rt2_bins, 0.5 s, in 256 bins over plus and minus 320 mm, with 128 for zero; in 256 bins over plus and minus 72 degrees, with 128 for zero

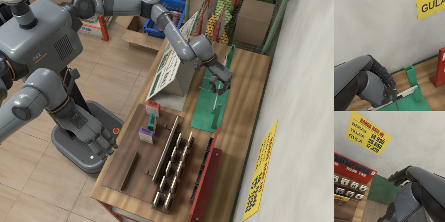R 587 -185 524, 0 0 -100, 100 0 0, 96, tips 17 -13 122, 29 106 123, 6 107 125, -18 107 121. L 712 333 233, 9 -25 -96, -92 -39 2, 7, tips 17 -34 124, 24 -57 126, 6 -57 124, -13 -42 57. Camera 971 -327 1323, -30 37 -88, 79 61 -2

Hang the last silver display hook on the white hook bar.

0 128 128 128 128 128 128 0 128 128 128 128 128 128 128 128 128 128 128 128 128 128 122 128 128 128 255 128 128 128 128 128 128 128 128 128 128 128 128
